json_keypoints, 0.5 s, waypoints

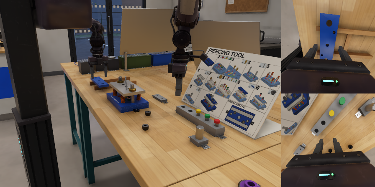R 396 -296 121, 0 0 -100, -78 -63 0, 34. L 333 314 70, 0 0 -100, 99 -17 0, 72. Base. Camera -219 -888 403, 55 77 -33, 81 -58 -1
{"right": {"points": [395.7, -296.5, 241.2, 416.8, -279.1, 121.3, 375.2, -312.9, 121.1]}, "left": {"points": [332.9, 314.3, 189.5, 378.2, 306.3, 69.5, 287.5, 321.8, 69.5]}, "base": [0.0, 0.0, 0.000]}

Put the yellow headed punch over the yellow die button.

{"right": {"points": [430.1, -371.8, 211.5, 452.6, -356.0, 91.7, 408.7, -386.8, 91.4]}, "left": {"points": [333.1, 313.6, 189.6, 378.4, 305.5, 69.6, 287.7, 321.1, 69.6]}, "base": [-0.1, 0.0, 0.000]}
